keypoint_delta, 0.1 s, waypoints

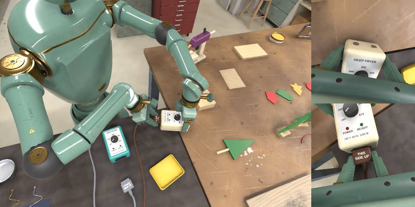R 33 636 346, 58 81 -3, -6 1 -100, 37. L 156 633 340, 0 99 -14, -4 -14 -99, 80. Camera 668, 5 83 56, 100 -6 0

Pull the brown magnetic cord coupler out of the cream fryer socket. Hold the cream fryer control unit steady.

R494500501500499489500499509 L500499500499502510499499490
